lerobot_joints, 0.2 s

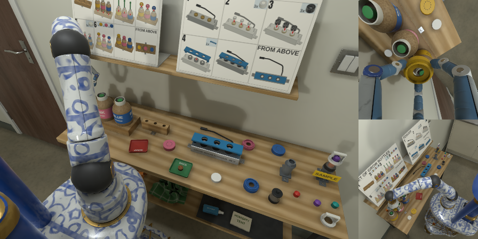R joints -32 31 17 73 -10 76 -63, 451 354 233, 2 -1 -100, -38 92 -2, 50, tips 0 -33 146, 30 17 146, -27 16 146. Torso joints 512. Base. Camera -171 -342 747, 70 27 -66, 36 -93 0
{"j1.pos": -31.8, "j2.pos": 31.2, "j3.pos": 17.2, "j4.pos": 73.2, "j5.pos": -10.3, "j6.pos": 76.3, "j7.pos": -63.5, "grip.pos": 35, "thumb_x.pos": 0.0, "thumb_y.pos": -33.2, "thumb_z.pos": 145.7, "index_x.pos": 29.6, "index_y.pos": 17.1, "index_z.pos": 145.9, "middle_x.pos": -27.3, "middle_y.pos": 16.1, "middle_z.pos": 145.7, "t1.pos": 511.8, "forward.pos": 0.0, "left.pos": 0.0, "turn_left.pos": 0.0}

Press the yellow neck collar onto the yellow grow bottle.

{"j1.pos": -34.9, "j2.pos": 38.3, "j3.pos": 18.3, "j4.pos": 61.8, "j5.pos": -12.1, "j6.pos": 80.6, "j7.pos": -66.6, "grip.pos": 25, "thumb_x.pos": 0.0, "thumb_y.pos": -2.4, "thumb_z.pos": 131.3, "index_x.pos": -7.2, "index_y.pos": -6.0, "index_z.pos": 123.0, "middle_x.pos": 6.7, "middle_y.pos": -4.0, "middle_z.pos": 125.7, "t1.pos": 511.8, "forward.pos": 0.0, "left.pos": 0.0, "turn_left.pos": 0.0}
